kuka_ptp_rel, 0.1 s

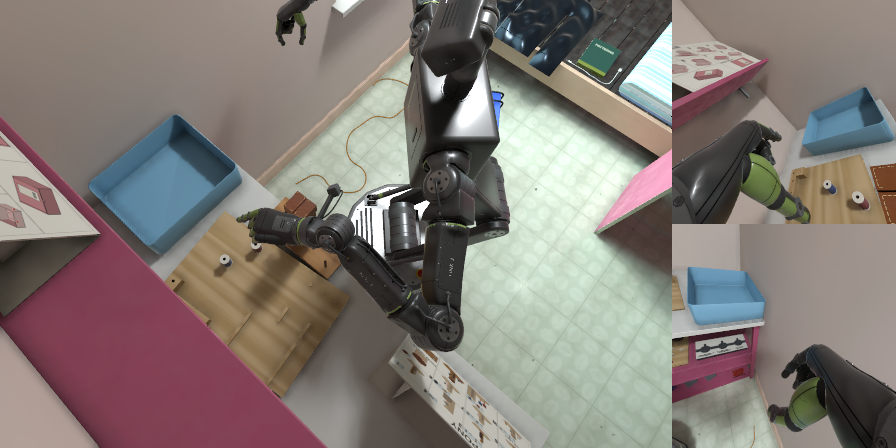R joints 27 94 -29 106 104 -48 15, 439 -400 206, -3 35 -94, 100 3 -2, 27, tips 15 18 125, 15 76 125, 6 44 74, -10 40 66, -21 39 60. L joints 49 82 -28 127 66 -55 33, 476 294 332, 42 -10 -90, -87 24 -44, 71, tips 15 12 123, 15 -104 124, 6 -44 74, -9 -40 66, -21 -39 59. Torso joints 405. Base. Camera 314 641 1261, -1 -36 -93, -100 1 1

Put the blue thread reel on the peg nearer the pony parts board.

R: PTP_REL {A1 -0.02, A2 0.14, A3 -0.11, A4 -0.02, A5 0.21, A6 0.15, A7 -0.17}
R: GRIP(27.1)
L: PTP_REL {A1 0.07, A2 -0.05, A3 0.02, A4 0.10, A5 -0.06, A6 -0.14, A7 0.09}
L: GRIP(71.3)
SET_base({forward 0.3, left -0.7, turn_left -0.16})
